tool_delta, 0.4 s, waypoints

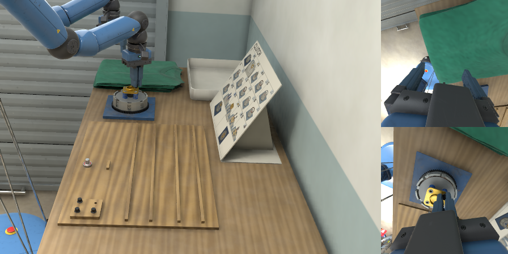R -150 677 1644, 0 100 0, 83 0 55, 9. L -278 640 1919, 0 100 0, 94 0 -35, 94. Base. Camera 777, 3 46 89, 100 -7 0

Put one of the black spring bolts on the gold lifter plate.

R500501500500500603491 L500500500 B500500500
